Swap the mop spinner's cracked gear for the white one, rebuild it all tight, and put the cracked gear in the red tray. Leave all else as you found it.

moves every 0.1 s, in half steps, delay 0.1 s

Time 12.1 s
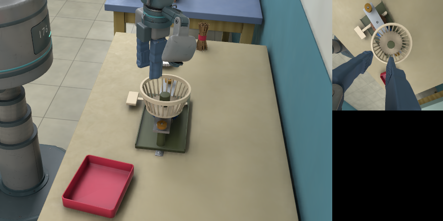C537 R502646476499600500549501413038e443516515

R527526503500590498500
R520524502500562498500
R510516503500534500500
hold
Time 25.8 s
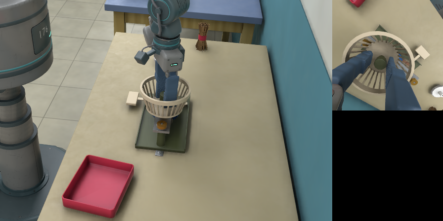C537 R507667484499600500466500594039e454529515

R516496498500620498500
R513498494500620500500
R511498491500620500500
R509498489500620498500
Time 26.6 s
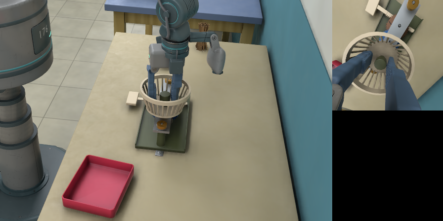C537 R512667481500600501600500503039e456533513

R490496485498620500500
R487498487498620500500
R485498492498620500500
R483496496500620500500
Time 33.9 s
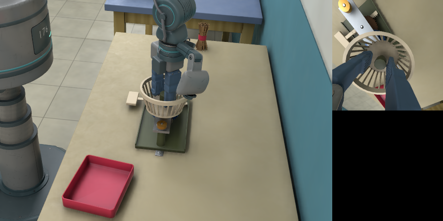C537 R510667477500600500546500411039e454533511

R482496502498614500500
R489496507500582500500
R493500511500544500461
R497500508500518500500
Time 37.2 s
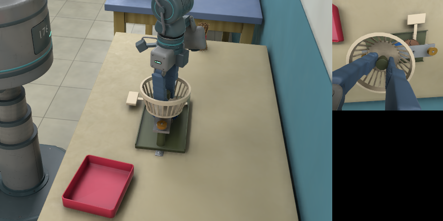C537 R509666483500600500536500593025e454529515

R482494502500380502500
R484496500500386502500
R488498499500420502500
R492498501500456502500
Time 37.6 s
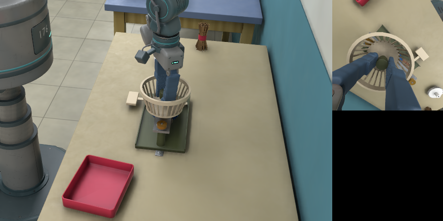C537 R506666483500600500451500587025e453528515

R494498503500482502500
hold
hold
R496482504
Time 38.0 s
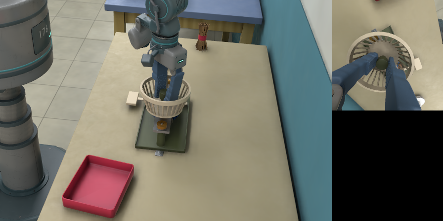C537 R506666483500600500435500576025e453528515

R496460504
R494430505
R496406502
R496396498
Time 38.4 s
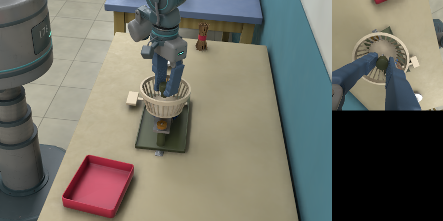C537 R506661483499600500435500576025e450523517

R487404495500498500500
R458448483500494500500
R426500472500492500500
R414540465500492500500
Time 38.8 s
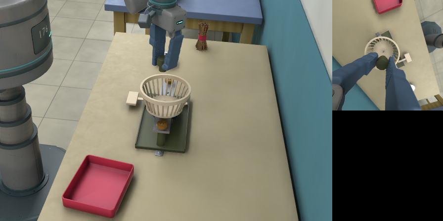C537 R502641482500600500433500575025e441512520

R416554467500492502500
R420562469500490502500
R424564470498490500500
R426570472498492500500
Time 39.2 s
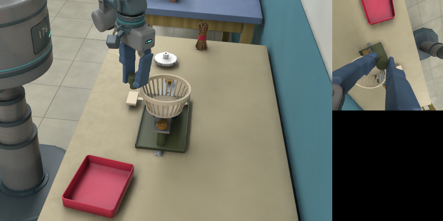C537 R484651474499600501429499570025e437513512

R431572474498492500500
R439578477500494500500
R447582480500494500500
R464590488
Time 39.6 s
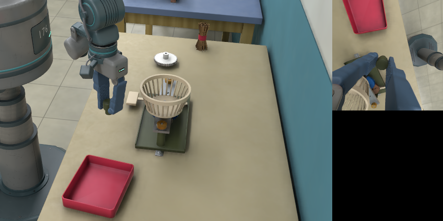C537 R470668468500600500425500566025e436521502

R483590496
R494572501
R498546502498500500500
R498520502
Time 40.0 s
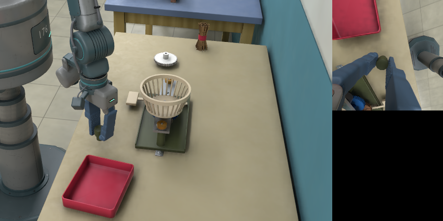C537 R465686466499600501423499564025e440534493

hold
hold
hold
hold
R500504500
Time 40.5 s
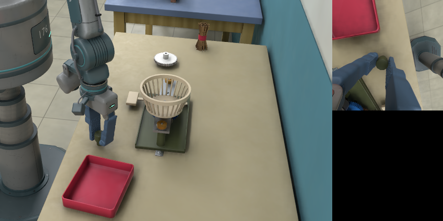C537 R465689466499600500424500564025e441536492

R500510502
R500510502
R500504502500500498513
R498500502
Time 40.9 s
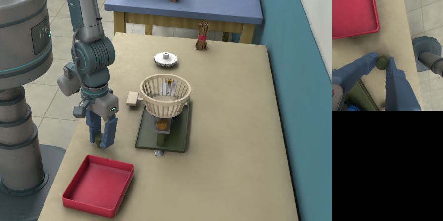C537 R466691466499600500423500564025e442538492

hold
hold
hold
hold
R496492504
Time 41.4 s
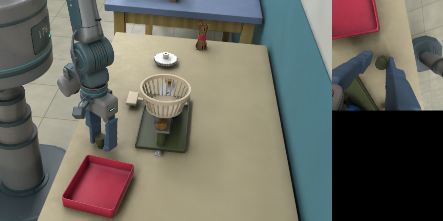C537 R465692466500600500423500564038e441538492

R495484507
R497462506
R503440506498502500500
R511416509498510498500
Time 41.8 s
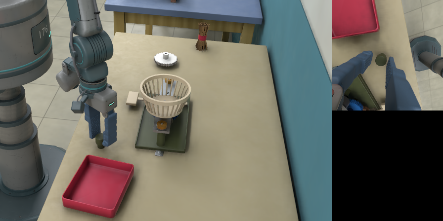C537 R465686467500600500424500565038e440535493

R520404516498516498500
R533400524498524496500
R546406531495530494500
R554416536493538495500
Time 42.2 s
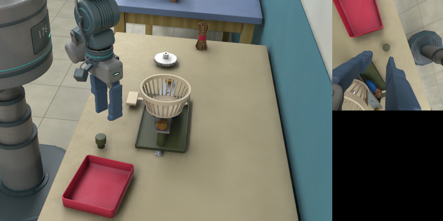C537 R470669470502600498431503573038e437520503

R563428541491544495500
R570438546489550493500
R574448550489552493494
R577458554487556495500
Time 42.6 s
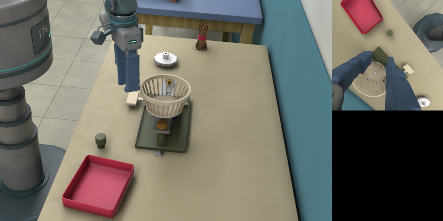C537 R485652479504599489462512592038e437511516

R580466553487558495500
R581476555486560498500
R578488554486560500500
R577504554486558500500
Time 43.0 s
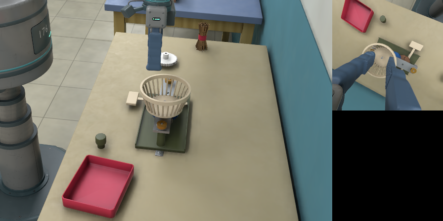C537 R502647490498597478504522597032e444511529

R570522548488552499500
R539546528492532501500
R510562503
R492556487
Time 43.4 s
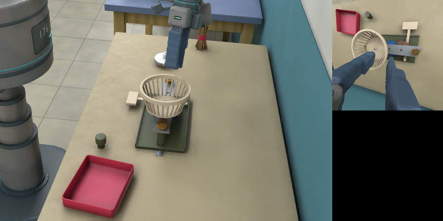C537 R514654498489595472532530590032e457521535

R490540483
R492522485
R493512489500500498467
R495502494
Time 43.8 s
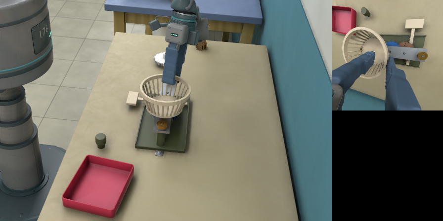C537 R513662495490596472532530590032e461527532

hold
hold
hold
hold
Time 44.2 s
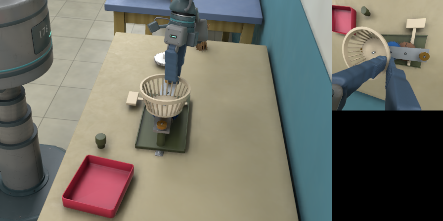C537 R513662494490596472532529590004e460527531

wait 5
R498496500
hold
hold
R498496502
R498492502
R498478502
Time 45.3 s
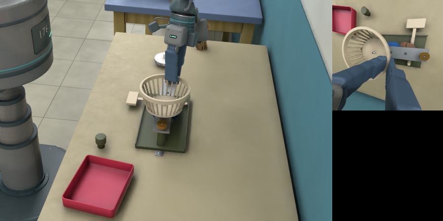C537 R513662494490596473532529590004e460527531

R498458502
R498428498500498500500
R496412486500496502500
R496442450500486502500
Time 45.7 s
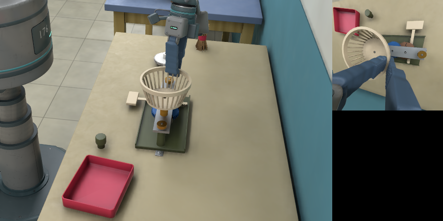C537 R513654494491596472532529590004e457522532

R498490414500476500500
R500528395500472500500
R499542398498472500500
R499552403498472500500
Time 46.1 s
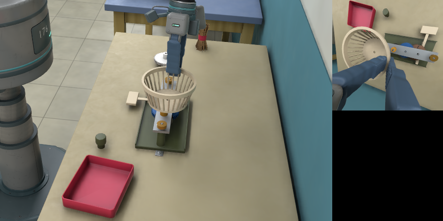C537 R513649478494596472518528594004e453521525

R500558407498472498500
R498564412498474498500
R499570416498476498500
R498578428498480500500
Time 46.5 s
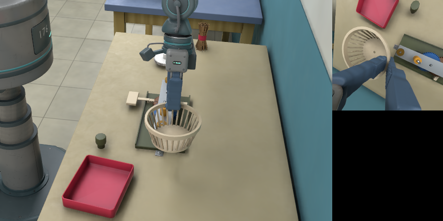C537 R513662458500596472498528596004e455533512

R497582442498484500500
R500568468498490498500
R499548492
R500522502
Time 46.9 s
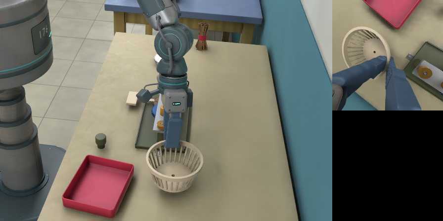C537 R513679445503596472487528595004e457548502

hold
R498498502
hold
hold
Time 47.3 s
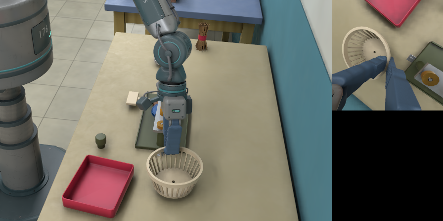C537 R513682445504596471487529595004e458550502

R500502502500500502500
R500508502
R498510502
R498508502498500500526
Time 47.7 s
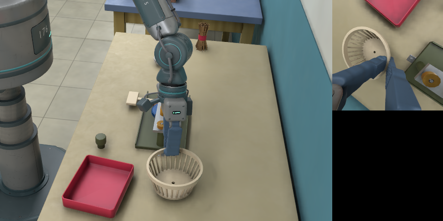C537 R513683445503596472487528595004e458551502

R498504500
hold
hold
hold
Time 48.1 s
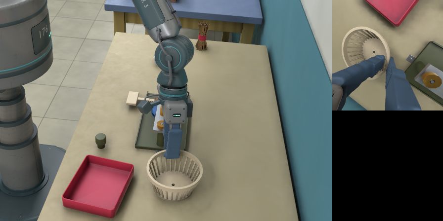C537 R513684445502597474487526596019e458553501

hold
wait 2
R497496506
R496486515
R497460523
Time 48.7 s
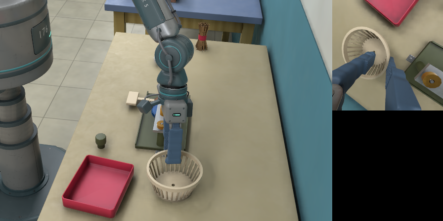C537 R513684446502596474487526596032e458552501

R495434529498508500500
R497424541504536500500
R494436557512564499500
R495450567516580496500
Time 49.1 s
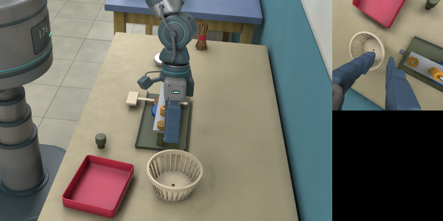C537 R512671453498597475504525597032e457542506

R496462573517586494500
R496470575517588492500
R496476575515588488500
R498484575513590487500
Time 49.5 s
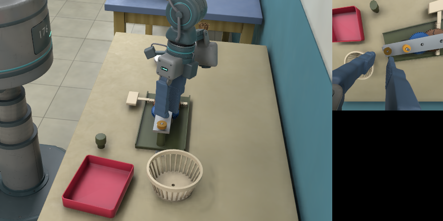C537 R512664468492599490562513578032e457536511

R500496572512586485500
R500524554509566487500
R498550532505542491500
R496560517
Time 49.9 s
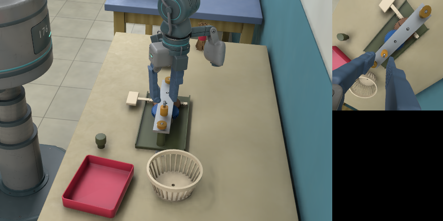C537 R512667481499600499594501534032e455532514

R492550505500504498500
R490530501500500500500
R490514499500500500468
R494504499
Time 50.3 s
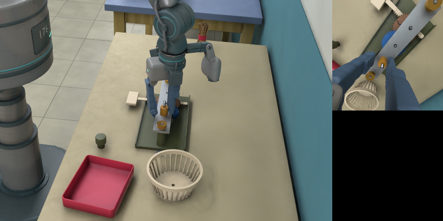C537 R511676482500600500596500529032e458538512

hold
hold
hold
hold
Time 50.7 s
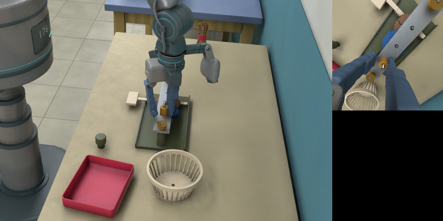C537 R510677481500600500596500529021e458538512

hold
hold
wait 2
R498482502
R498464502
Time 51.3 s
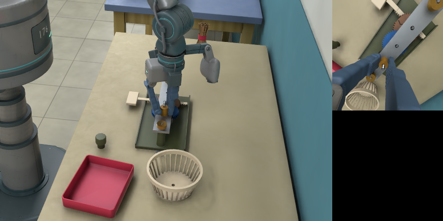C537 R510677481500600500596500529018e458538512

R496438502
R496420502
R492410503500504500500
R484420502500508502500
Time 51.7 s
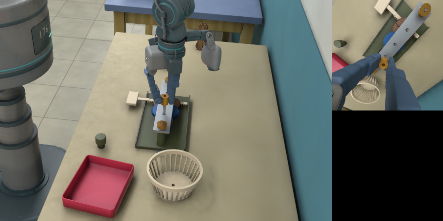C537 R510666481500600500596500530018e454530514

R464474502500522502500
R440536501500538500500
R430572500500544500500
R432576502500542500500
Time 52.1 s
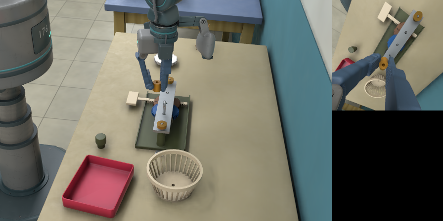C537 R503660481500600500599500514018e450524515

R434576503500540500500
R436576503500540500500
R440576501500538500500
R446574502500534500500
